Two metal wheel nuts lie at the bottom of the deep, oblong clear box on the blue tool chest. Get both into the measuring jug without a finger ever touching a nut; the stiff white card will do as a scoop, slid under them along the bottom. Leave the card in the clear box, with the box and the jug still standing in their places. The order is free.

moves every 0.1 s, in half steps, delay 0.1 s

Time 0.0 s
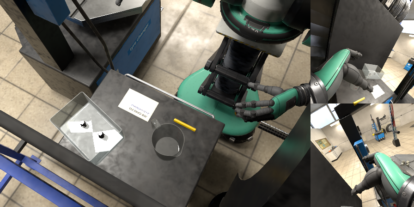C566 R464640407419542458447480583096t515488623i521606624m504606625r487607622l472604602e497628487 L562677336416538538551536578096t515512623i521394624m504394625r487393622l472396602e670728362

hold
R500504497495502496500t500506501i500494501m500494500r500494500l500496502e503494497
R498512493488504490500t500511501i500489501m500488500r500488500l500491504e509484492
R496528483476510476500t500511501i500488501m500488500r500488500e516470485
R495544472462516462500t500512500i500488500m500488500r500488500l500496502e521462476
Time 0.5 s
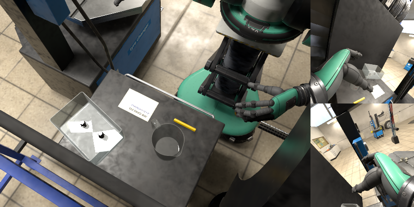C566 R463641406421543457448488585086t515496624i521596626m504598625r488598622l472598605e498626487 L562677336416538538551537578096t515512623i521394624m504394625r487393622l472396602e670728362

R494554464451522453500t500512500i500489500m500488500r500488500l501495503e505476470
R495558459446526449500t500512500i500489500m500488500r500488500l501490503e491488471
R495562459445530447500t500512500i500489500m500488500r500488500l500485502e482498474
R495562459446532446500t500511500i500489500m500488500r500488500l500485501e472512481
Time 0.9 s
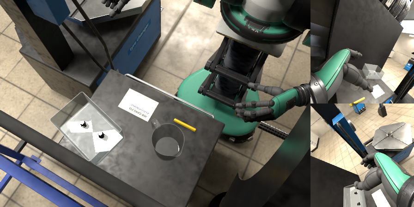C566 R463653398429553453467534588057t515511624i521582626m504583625r488583622l473588609e499621481 L562677335416538538551537578096t515512623i521394624m504394625r487393622l472396602e670728362

R497562458446532446500t500510500i500488500m500488500r500488500l500488500e461530485
R497560455448534444500t500509500i500487500m500488500r500488500l500488500
R498558453449536446500t500509500i500494500m500495500r500495500l500493500
R499558452452536446500t500505500i500495500m500495500r500496500l500495500e451558492
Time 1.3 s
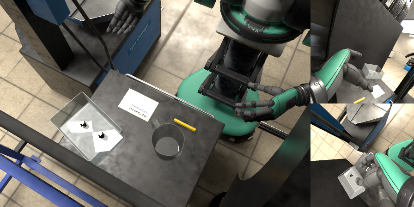C566 R462668388440560447514573567027t515524625i521566626m504567625r487567622l472570609e490627476 L562677336416538538551536578096t515512623i521394624m504394625r487393622l472396602e670728362

R502558452452538446500t501510498i500493498m500496499l500497500e453566496
R500558450453538444500t500501500i500498500m500498500
R500554450455540445500t500506498i500497499m500498499
R502554449456540444500t501515496i500493498m500496499
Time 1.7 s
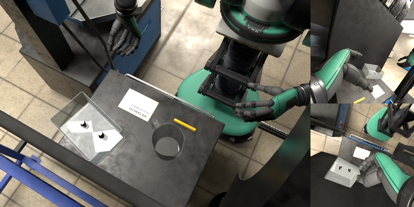C566 R463678378448563443554576536018t515530624i521562625m504564625r487565622l472567609e484636475 L562677336416538538551536578096t515512623i521394624m504394625r487393622l472396602e670728362

R503554447457540442500t500499500i500502500m500501500
R503554447459540444500t499495502m500502501
R503554447459542444500t499491503
R503554447460542442500
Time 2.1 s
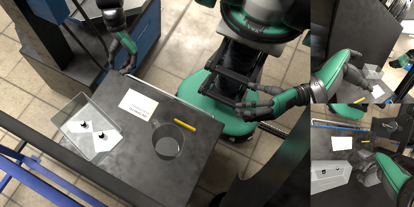C566 R464689367456566439586551494017t515531624i521563625m504564625r487565622l472567609e478650476 L562677336416538538551537578096t515512623i521394624m504394625r487393622l472396602e670728362

R503550450462540443500
R505548454463540447500
R506538463468532457500
R505526473478522470500
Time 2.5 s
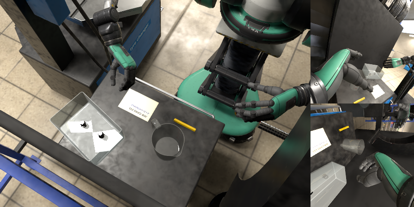C566 R465699357464565434591508459020t515529625i521564625m504565625r487565622l472567609e476666477 L562677336416538538551536578096t515512623i521394624m504394625r487393622l472396602e670728362

R503514484487512484500e500510500
Re500496500
hold
hold
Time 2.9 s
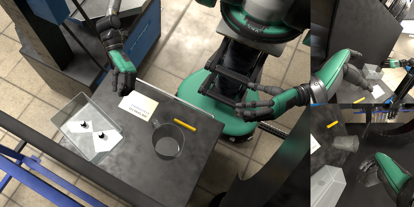C566 R466702354466564431588495452020t515529625i521564625m504565625r487565622l472567609e476671478 L562677336416538538551537578096t515512623i521394624m504394625r487393622l472396602e670728362

hold
R501498498498500499500
R505494494493500496500
R512490486484502491500
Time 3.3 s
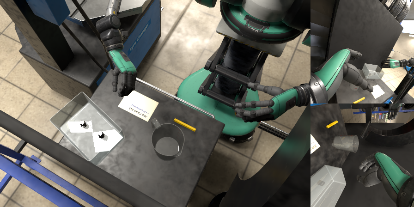C566 R466701353466563430588493452020t515529625i521564625m504565625r487565622l472567609e476672478 L562677336416538538551536578096t515512623i521394624m504394625r487393622l472396602e670728362

R515482476471504485500e505538507
R515474471460508479500e508548507
R509468471454516474500e513566509
R497464476448526468500e522584508
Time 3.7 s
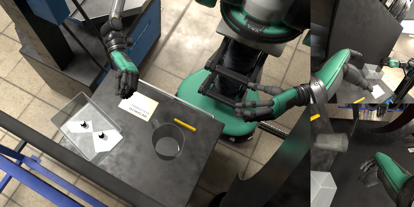C566 R469697348470551419583473452020t515529625i521564625m504565625r487565622l472567609e477678479 L562677336416538538551536578096t515512623i521394624m504394625r487393622l472396602e670728362

R479468485449536464500e530594508
R460484497454548458500e540602505
R446508511464556453500
R438540523476560451500e561608502
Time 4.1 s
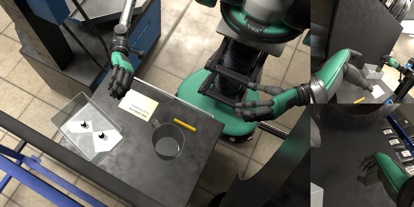C566 R463691345457532415556436448020t515529625i521564625m504565625r487565622l472567609e482696481 L562677336416538538551536578096t515512623i521394624m504394625r487393622l472396602e670728362

R444572534492560445500e572604499
R462604541507554440500e580598495
R491622545518544439500e586586492
R520632541527532441500e587576491
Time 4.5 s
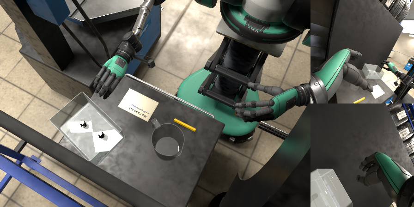C566 R451707353443550435503422438020t515529625i521564625m504565625r487565622l472567609e496717481 L562677336416538538551537578096t515512623i521394624m504394625r487393622l472396602e670728362

R547628535531518442500e584564488
R567614529530506447500e577552487
R577594521526496454500e569540488
R575572517523492461500e557530486
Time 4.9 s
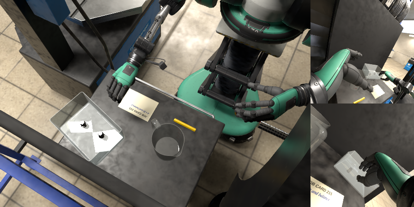C566 R462734361463581454468442425020t515529625i521564625m504565625r487565622l472567609e514730478 L562677336416538538551536578096t515512623i521394624m504394625r487393622l472396602e670728362

R565550511518490470500e544522488
R548532509510492479500e531514492
R526514504505494488500e515506497
R510504501e504502498
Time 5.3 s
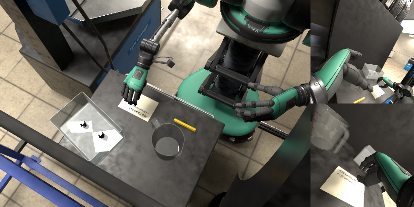C566 R475744363482590461463457417020t515529625i521564625m504565625r487565622l472567609e524736476 L562677336416538538551536578096t515512623i521394624m504394625r487393622l472396602e670728362

Re498500499
hold
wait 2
R496508499
R493520496
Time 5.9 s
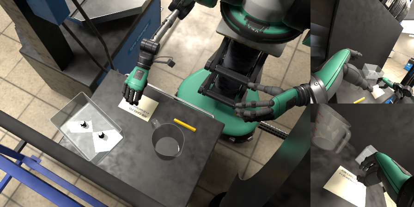C566 R475744363483591461463458417020t515529625i521564625m504565625r487565622l472567609e524736476 L562677336416538538551536578096t515512623i521394624m504394625r487393622l472396602e670728362

R488536490
R485546487
R486542488500502500500
R491528492
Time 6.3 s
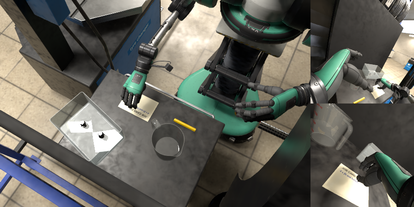C566 R472751361483591461463458417020t515529625i521564625m504565625r487565622l472567609e524736475 L562677336416538538551537578096t515512623i521394624m504394625r487393622l472396602e670728362

R495512496
hold
hold
R500500500
R500504500
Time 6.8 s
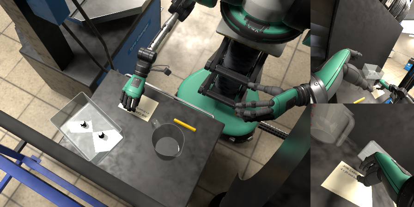C566 R471755360483591461463458417020t515529625i521564625m504565625r487565622l472567609e524737474 L562677336416538538551537578096t515512623i521394624m504394625r487393622l472396602e670728362

R502508501
R502508501
R500506500
R500504500
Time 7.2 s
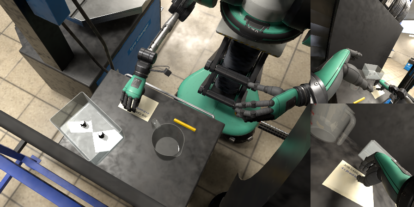C566 R471756360482591461463458417020t515529625i521564625m504565625r487565622l472567609e525737474 L562677336416538538551536578096t515512623i521394624m504394625r487393622l472396602e670728362

R502504501
R507504504
R513504506
R525502511
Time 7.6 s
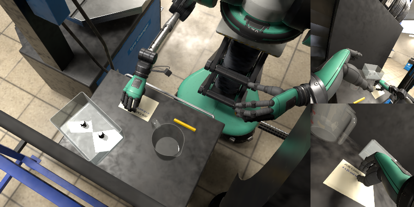C566 R472757360482591461463458418018t515531624i521564625m504565625r487565622l472567609e525737474 L562677336416538538551537578096t515512623i521394624m504394625r487393622l472396602e670728362

R538502517t501497500
R546502521
R547502522
R548502520t500496501
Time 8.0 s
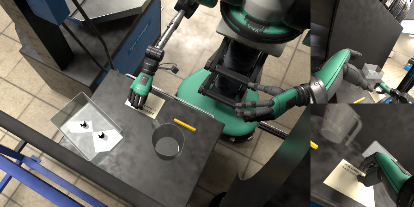C566 R481757365482591461463458418018t515531624i521564625m504565625r487565622l472567609e533736479 L562677336416538538551537578096t515512623i521394624m504394625r487393622l472396602e670728362

R549502516
R550502509t500496501
R551502505
R554502499t501495501
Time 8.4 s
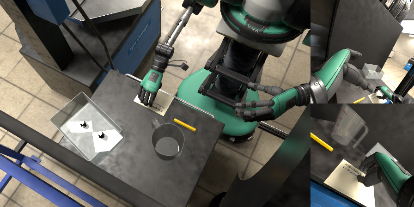C566 R490757367482590461463457418019t515530624i521564625m504565625r487565622l472567609e540736482 L562677336416538538551537578096t515512623i521394624m504394625r487393622l472396602e670728362

R555502494
R552504492
R546502492
R534502495500498500500
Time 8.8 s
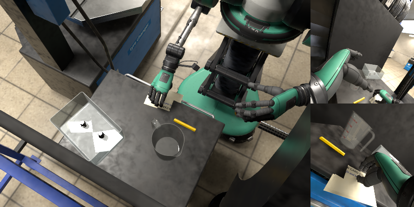C566 R500757366482591462462458418021t515529624i521564625m504565625r487565622l472567609e550735482 L562677336416538538551537578096t515512623i521394624m504394625r487393622l472396602e670728362

R521502497
R511502499
hold
R501502498t501498501
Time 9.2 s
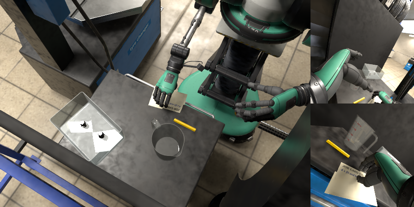C566 R504757365482591461463458417021t515529624i521564625m504565625r487565622l472567609e554735482 L562677336416538538551537578096t515512623i521394624m504394625r487393622l472396602e670728362

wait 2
R498496499t501495501i500502501m500502500r500501500l500502500
R498488499500502497500t501494501i500503501r500502500e485502503
R491478498503510487500t501493500i500503500m500503500r500503500l500503500e468508494
R485472495505518473500t500498500r500503500e452514480
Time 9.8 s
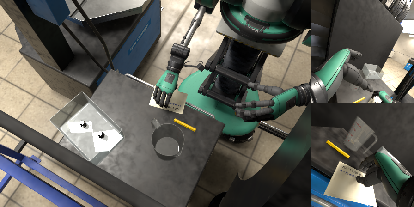C566 R505756365483591462462458417025t516526625i521566626m504566625r487566622l472568609e553735482 L562677336416538538551536578096t515512623i521394624m504394625r487393622l472396602e670728362

R475476492508528457500t499501499l500502500e431518464
R470484492511536444500i500501500e416518454
R467490495514542438500e438520437
R469492500514542435500t500501500e455516435
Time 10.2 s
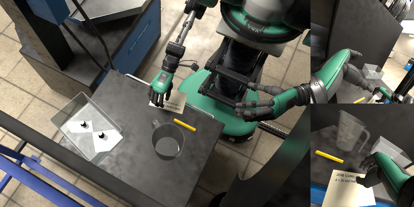C566 R501752364504595468438477425028t515524625i521568625m504568626r487569622l472571609e540738476 L562677336416538538551537578096t515512623i521394624m504394625r487393622l472396602e670728362

R477494509514540435500e466512444
R482496518514540435500e466504460
R488500526515542436500e474502472
R490502533515542436500e487502478
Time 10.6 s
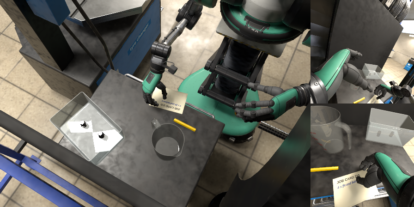C566 R497751366539587470418518446028t515525625i521568625m504568626r487569622l472571609e532741465 L562677336416538538551536578096t515512623i521394624m504394625r487393622l472396602e670728362

R493504542514540435500e491500495
R500506550512540437500e490494515
R503508561514540438500e493490536
R507510572515540436500e493482560
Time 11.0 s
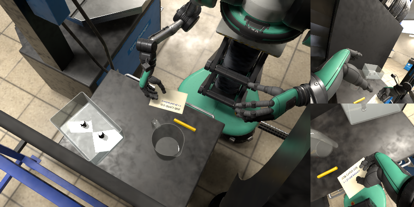C566 R497751375568561459427564477028t515525625i521568625m504568626r487569622l472571609e529740466 L562677336416538538551536578096t515512623i521394624m504394625r487393622l472396602e670728362

R512510579514540435500e492472583
R513514580514540435500e497464590
R512532566514538438500e515474566
R509548548511536444500e519482545
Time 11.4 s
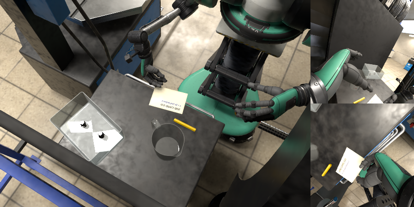C566 R500752388576535445456590498028t515525625i521568625m504568626r487569622l472571609e529736479 L562677336416538538551536578096t515512623i521394624m504394625r487393622l472396602e670728362

R506556524508528457500e515492523
R501548508506516471500
R500528500503508487500 L500498500
hold
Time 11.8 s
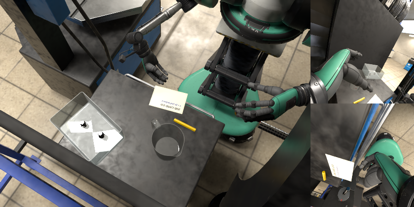C566 R501761394572514432489599509028t515525625i521568625m504568626r487569622l472571609e532734484 L562677336416538538551537578096t515512623i521394624m504394625r487393622l472396602e670728362

hold
hold
R498500496
R496500489t500501500i500499500m500499500r500499500l500499500
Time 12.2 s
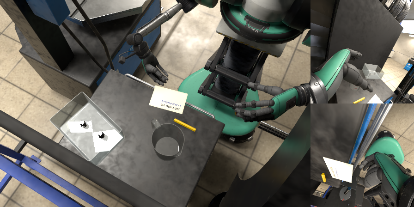C566 R501763394571514431490599510028t515525625i521568625m504568626r487569622l472571609e532734484 L562677336416538538551537578096t515512623i521394624m504394625r487393622l472396602e670728362

R495500478
R494500471r500498500l500498500
R493500465t500501500i500499500
R493500465
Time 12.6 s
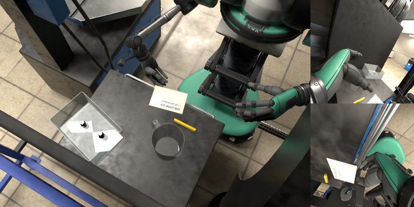C566 R500763389571514431490599510026t515526625i521567625m504567625r487568622l472570609e529735480 L562677336416538538551537578096t515512623i521394624m504394625r487393622l472396602e670728362

R494500474
R497498485
R498498493
hold
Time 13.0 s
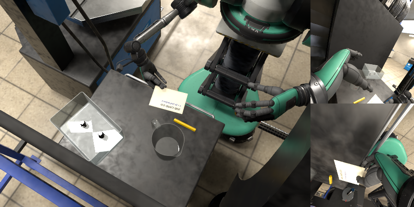C566 R499763384571514431490599510025t515527625i521567625m504567625r487567622l472569609e527736477 L562677336416538538551536578096t515512623i521394624m504394625r487393622l472396602e670728362

hold
Rt500503500i500497500m500497500r500497500l500497500
Rt500505500i500495500m500495500r500494500l500495500
Rt500505500i500495500m500494500l500495500
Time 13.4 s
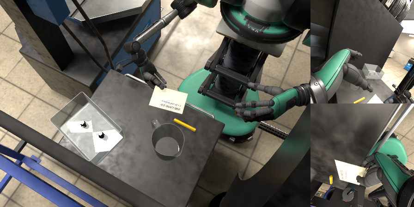C566 R499763384571514431490599510020t515529625i521564625m504564626r487564622l472566609e527736477 L562677336416538538551537578096t515512623i521394624m504394625r487393622l472396602e670728362

Rt500505500i500495500m500494500r500494500l500495500
Rt500505500i500495500m500494500r500494500l500495500
Rt500505500i500495500m500494500r500494500l500495500
Rt500505500i500494500m500494500r500494500l500495500
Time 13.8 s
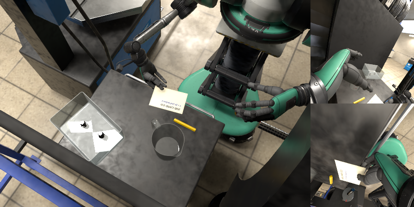C566 R499763384571514431490599510008t515535625i521559626m504558626r487558622l472561609e527736477 L562677336416538538551536578096t515512623i521394624m504394625r487393622l472396602e670728362

Rt500505500i500494500m500494500r500494500l500495500
Rt500505500i500494500l500495500
Rt500502499i500498499m500499499r500496499l500495500
Rt501517493i499491496m500495497r500496500l500494500
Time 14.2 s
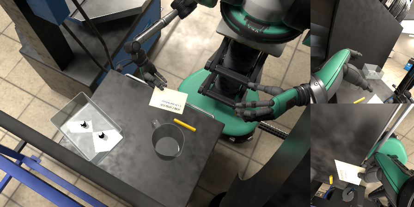C566 R499763384571514431490599510000t515539625i521553626m504553626r487551622l472555609e527736477 L562677336416538538551537578096t515512623i521394624m504394625r487393622l472396602e670728362

Rt504532483i498483491m501491494r500497500
Rt506542474i498480488m501488493
Rt506540475
R501498498500504500500t506539476i495479488m501486493r500499500
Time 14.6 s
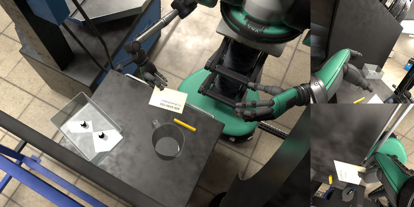C566 R499763384571514431490599510000t515543623i523551625m503553625r487548622l472549609e527736477 L562677336416538538551537578096t515512623i521394624m504394625r487393622l472396602e670728362

R506500502500510500500t506538477i497477488
R515502505500520500500t506537477
R520500507500528500500
R523500510500532500500
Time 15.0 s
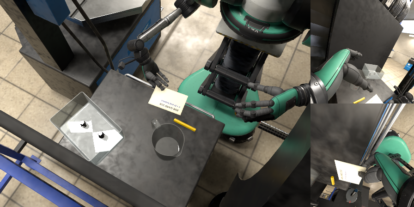C566 R500763384564514424491599511000t515543623i521552625m505553626r487547622l472549609e531736479 L562677336416538538551536578096t515512623i521394624m504394625r487393622l472396602e670728362

R522500508500532500500m500485491e559488532
R516500506500524500500e536484531
R509500505500514500500e518486526
R505500504500506500500e508492512
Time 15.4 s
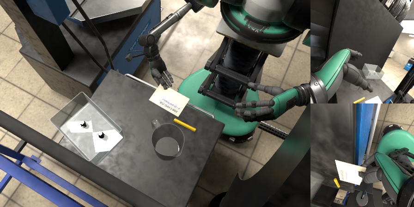C566 R503763385548514413493599512000t514543623i521552625m502553625r487547622l472549609e543734485 L562677336416538538551537578096t515512623i521394624m504394625r487393622l472396602e670728362

Re503498505
hold
hold
Rt505529485i499482491m503488494
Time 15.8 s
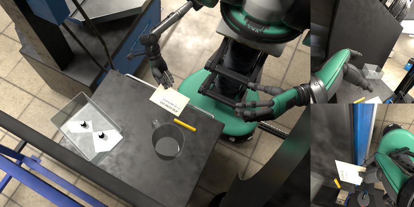C566 R504763386546514412493599512000t514543623i520552625m501552625r487547622l472549609e544733486 L562677336416538538551536578096t515512623i521394624m504394625r487393622l472396602e670728362

Rt502511496i500494497m501496498
Rt500499500i500501500m500501500r500501500l500501500
Rt500499500i500501500r500502500l500502500
Rt500499500i500502500m500502500r500503500l500503500
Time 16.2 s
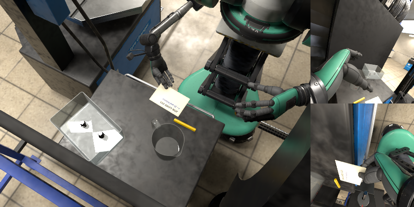C566 R504763386546514413493599512000t514541624i521553625m501554625r487547622l472550609e544733486 L562677336416538538551537578096t515512623i521394624m504394625r487393622l472396602e670728362

Rt500499500i500502500m500502500r500503500l500503500
Rt500495500i500507500m500507500r500507500l500507500
Rt501491500i500508500m501508500r500514501l500510500
Rm502506500r500511500l500508500
